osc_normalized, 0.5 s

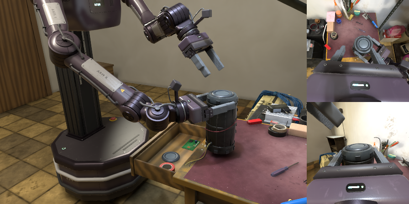R 703 -140 273, 66 74 10, 75 -67 1, 90. L 660 -108 358, 64 -9 -76, -13 -99 0, 78. Camera 945 -868 571, -52 77 -37, 84 54 -6

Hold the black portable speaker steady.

[-0.031, 0.144, -0.001, 0.000, -0.008, 0.086, -0.45, 0.114, -0.016, -0.126, 0.000, 0.000, 0.000, -0.42]
